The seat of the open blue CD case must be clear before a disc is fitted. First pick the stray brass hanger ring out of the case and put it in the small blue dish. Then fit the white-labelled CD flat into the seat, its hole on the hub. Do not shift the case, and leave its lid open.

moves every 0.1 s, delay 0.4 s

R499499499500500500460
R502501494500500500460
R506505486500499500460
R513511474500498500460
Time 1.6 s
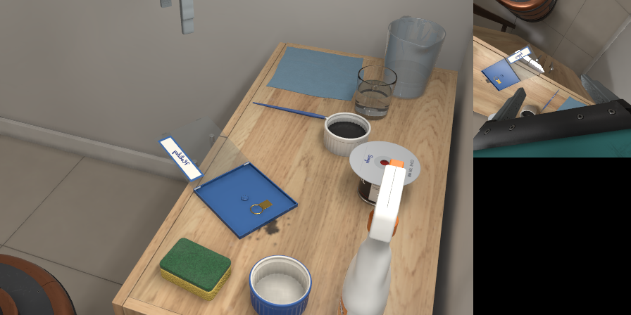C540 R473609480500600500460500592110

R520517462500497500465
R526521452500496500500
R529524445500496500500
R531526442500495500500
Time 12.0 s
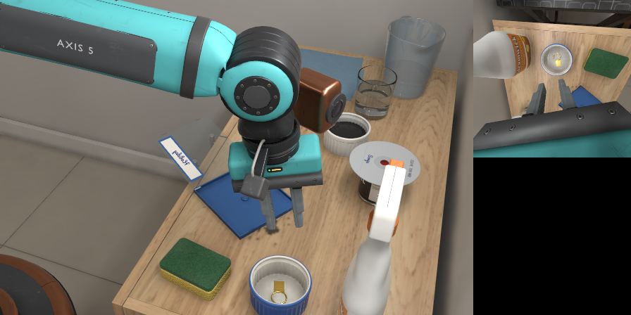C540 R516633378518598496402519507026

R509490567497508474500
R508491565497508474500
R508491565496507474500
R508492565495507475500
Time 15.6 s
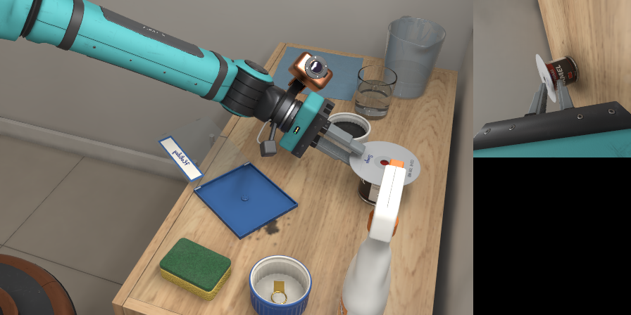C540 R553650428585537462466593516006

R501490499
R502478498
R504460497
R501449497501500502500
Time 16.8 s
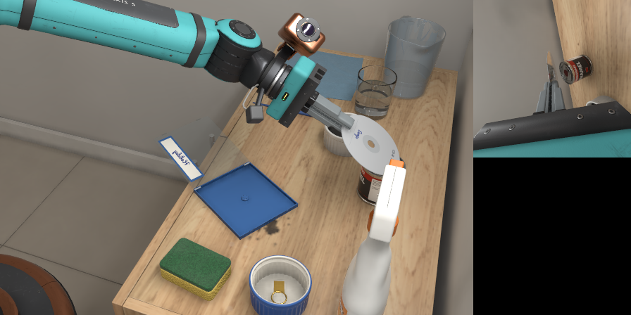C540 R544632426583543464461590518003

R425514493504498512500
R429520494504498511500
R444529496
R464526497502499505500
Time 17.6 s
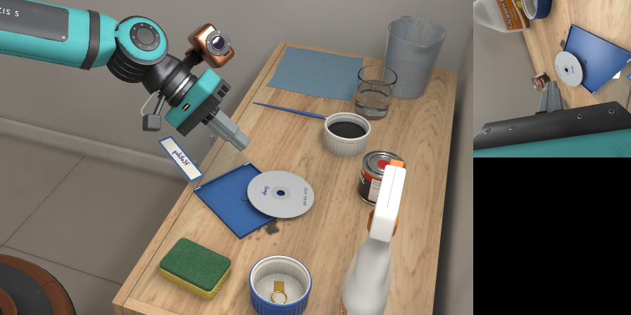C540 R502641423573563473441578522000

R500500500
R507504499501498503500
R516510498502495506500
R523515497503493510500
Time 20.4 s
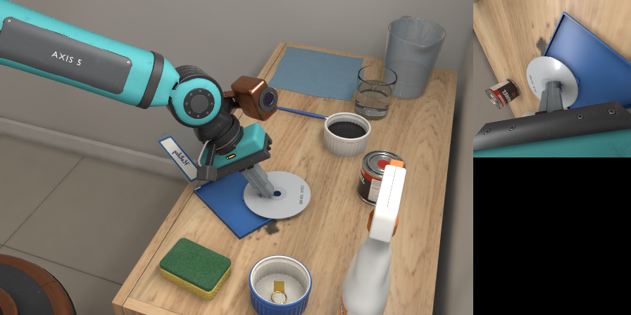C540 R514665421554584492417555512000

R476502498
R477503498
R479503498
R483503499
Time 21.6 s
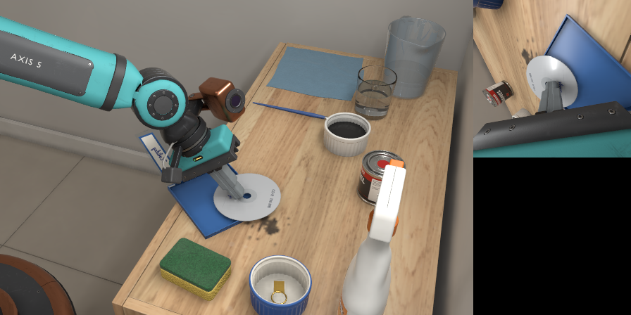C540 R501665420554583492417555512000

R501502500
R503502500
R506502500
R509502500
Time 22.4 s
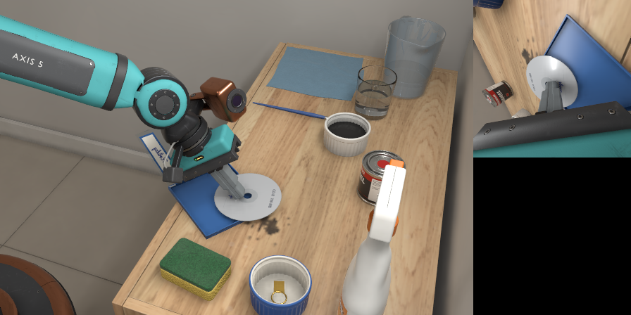C540 R502665420554584492417555512000

R504502500
R507502501500499500500
R512502501500497500500
R515502501500496500500
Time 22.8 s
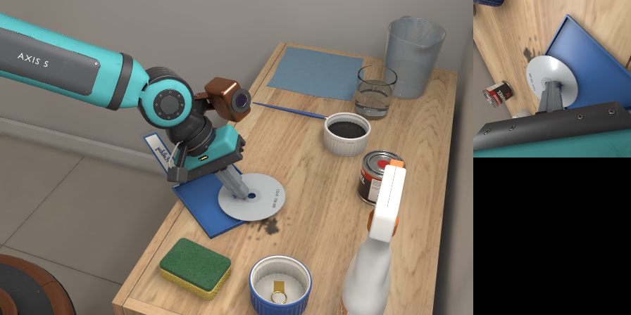C540 R503665420554584492417555512000

R517502501500496500500
R519502501500496500500
R518503501500496500500
R516503500500496500500
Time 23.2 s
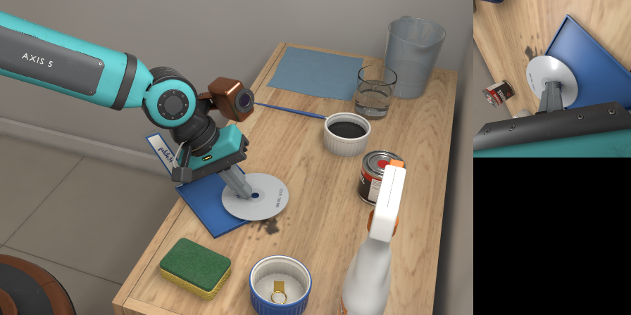C540 R505665421554584493417555511000

R513503500500496500500
R511503500
hold
hold
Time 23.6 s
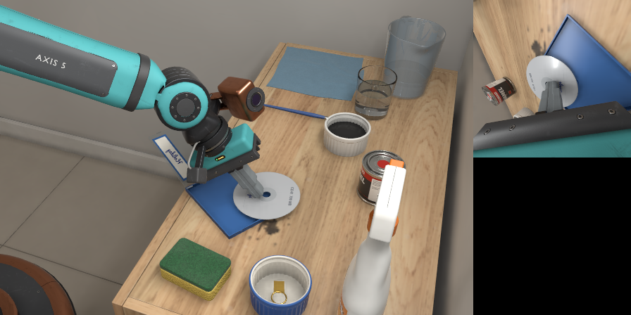C540 R510665421554584495417555508000

hold
hold
R500496500
R502489500
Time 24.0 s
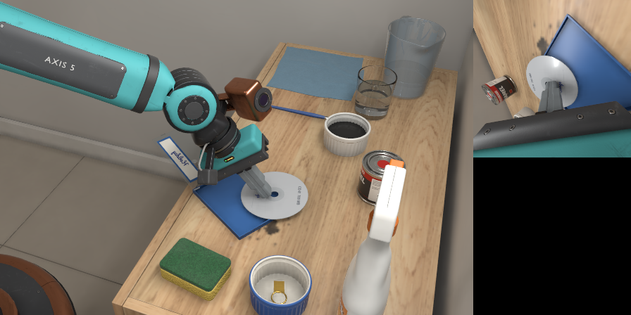C540 R513665421554584496416555505000

R512485501500497500500
R525483502500494500500
R540487504500491500500
R551493506500490500500
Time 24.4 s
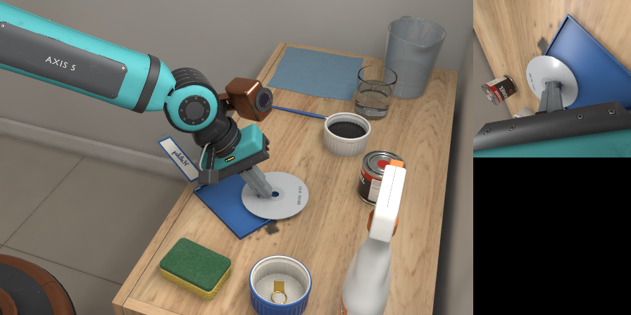C540 R513665421554584496416554505000

R551500506500490500500
R544505506500491499500
R530510504500493499500
R517512502
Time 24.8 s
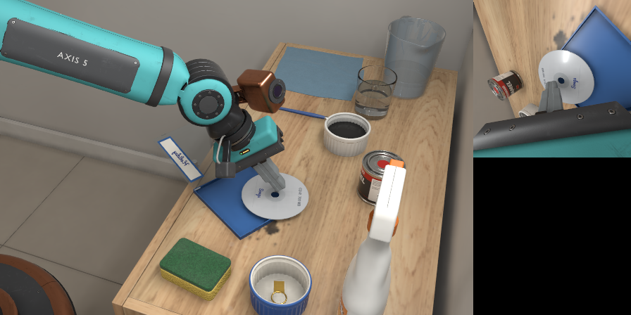C540 R521661421554584499416554500000

R505511501
R498507500
R492503500
R489500499
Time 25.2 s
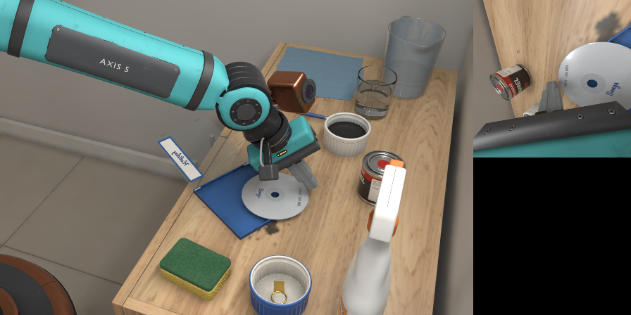C540 R535663423554584505416554492000

R486499499
R485498498
R485499499
R487499499
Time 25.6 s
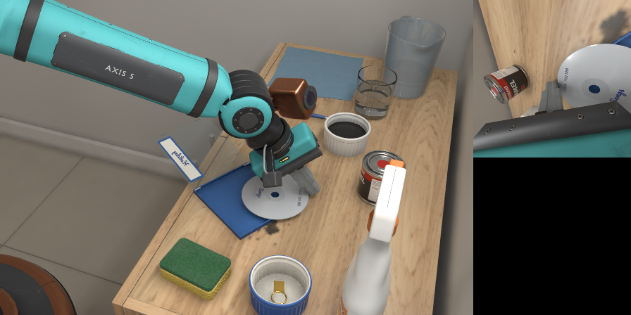C540 R534665423554584505417554492000

R489498499
R491497499
R493496499
R494496499
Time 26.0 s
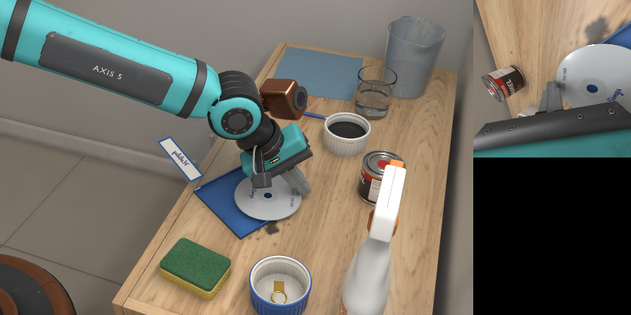C540 R530665423554584505417555492000

R496497500
hold
hold
hold
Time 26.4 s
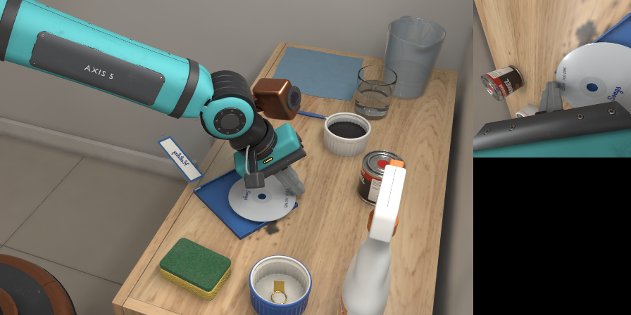C540 R527665422554584505417555492000

R497499500
R494499500
R492499500
R490499501
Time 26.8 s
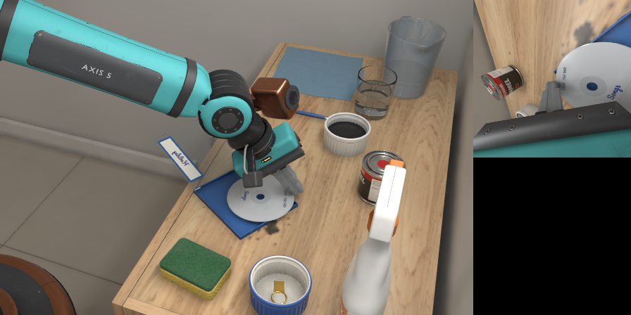C540 R527664422554584505417555492000

R490498501
R491498501
R492498501
hold
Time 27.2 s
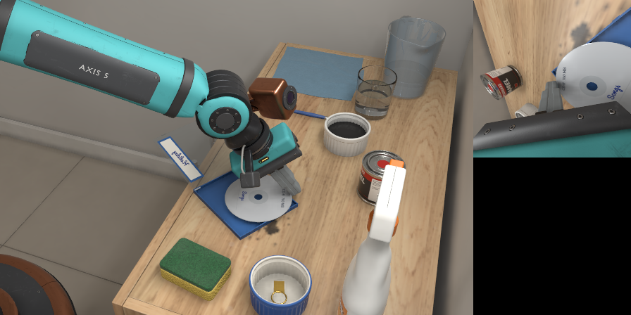C540 R526665422554584505417555492000

R496499500
hold
R498499500
hold
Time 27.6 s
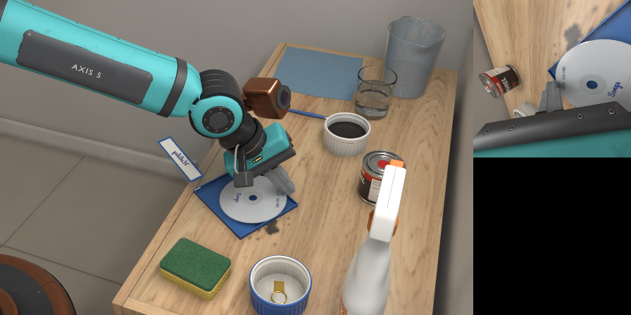C540 R523664423554584505417555492000

hold
hold
R501496500500502500500
R502494498500506500500
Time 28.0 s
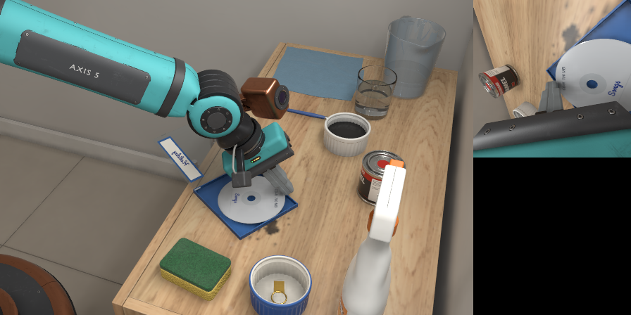C540 R523665423554584505417555492000

R502494494500513500500
R501495489500519500500
R500496485500524500500
R499497483500527500500
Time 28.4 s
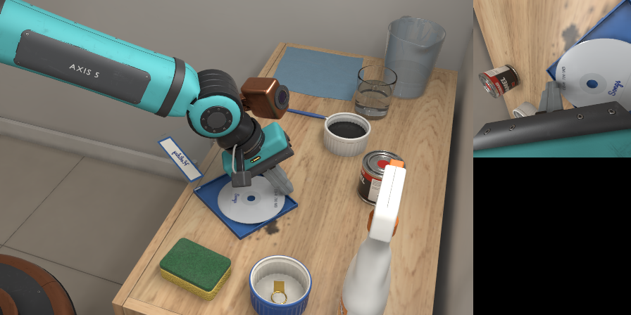C540 R523664422554584504416554493000

R498499483500527499500
R498500484500524499500
R498503489500517499500
R498504494
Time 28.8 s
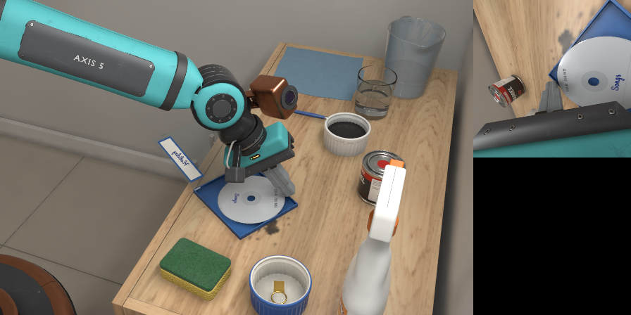C540 R523663420554584495416554508000

R498504498
R498503500
R496501501
R495500501
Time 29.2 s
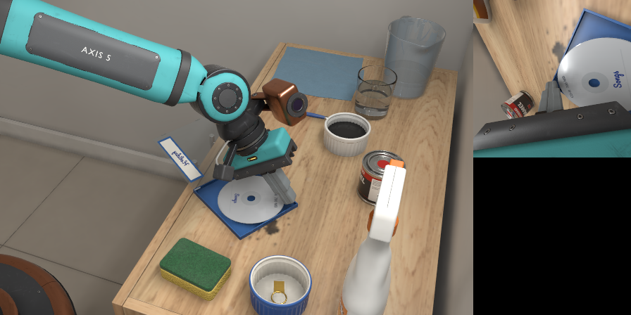C540 R523664415551584482421554529000

R494500502
R494501502
R495501502
R495501501
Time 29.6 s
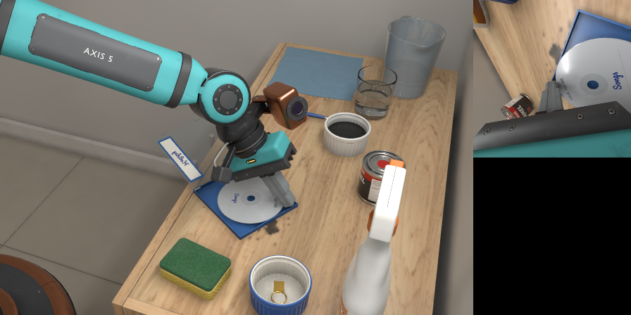C540 R522665415551584481421554530000

R495501501
R495500501
R494500502
R494499502
